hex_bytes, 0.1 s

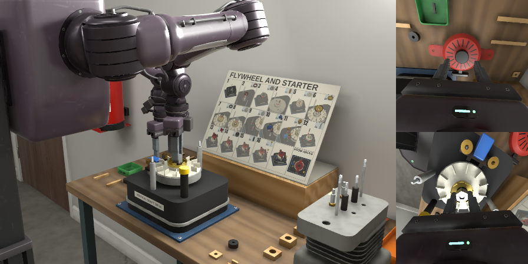R -61 418 1106, 0 100 0, 24 0 97, 25. L -123 507 1362, 0 100 0, 71 0 70, 56. Base. Camera 598, 0 30 95, 100 0 0

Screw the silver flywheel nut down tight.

8008008007FF7F8AC8DA28008008008008008007E1800800800
